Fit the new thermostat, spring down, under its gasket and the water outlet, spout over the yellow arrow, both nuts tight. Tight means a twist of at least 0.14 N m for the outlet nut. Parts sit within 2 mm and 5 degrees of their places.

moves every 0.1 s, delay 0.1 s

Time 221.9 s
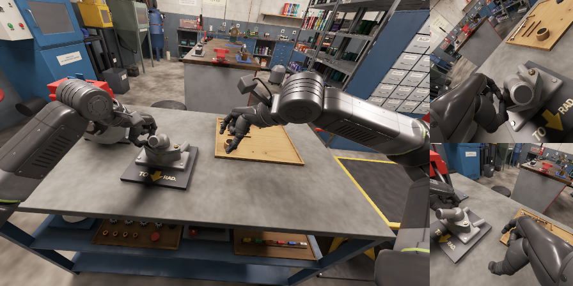C539 R514569341460591493483500599047t515504624i515589624m506543575r490540566l479539560e612543297 L452587353502600506463506407002t518467607i518443609m507455562r490457556l478458551e409574266 E474528

Lt500502500i500498500
Lt500503500i500497500
Lt500504500i499496500
Lt500502500i499495500m500501503r500502502l501501502
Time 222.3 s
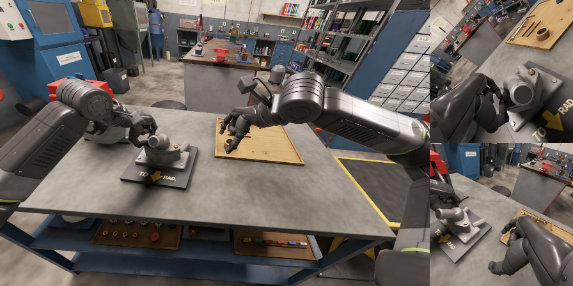C539 R514569341460591493483500599047t515504624i515589624m506543575r490540566l479539560e612543297 L452587353502600506463506407005t517469607i518442609m507455562r490457556l478458551e409574265 E474528

Lt500499499i499496499m500502507r500501504l500501503
Li500498499m500501508r500503505l500502504
Lm500501507r500501506l501502506
Lm500500505r500500504
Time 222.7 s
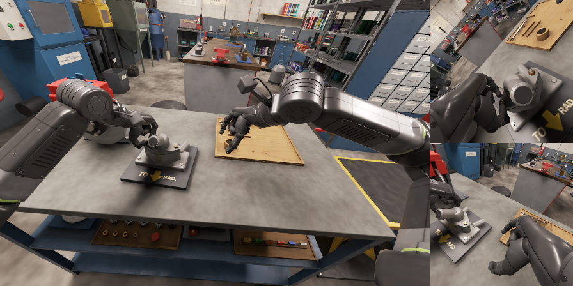C539 R514569341460591493483500599047t515504624i515589624m506543575r490540566l479539560e612543297 L452587353502600506463507407008t518470607i518437608m507457569r490459559l478459554e409574265 E474528

Lr500500504l500500503
Ll500500502
Lr500500502
Lm499500501
L499497498r500500501
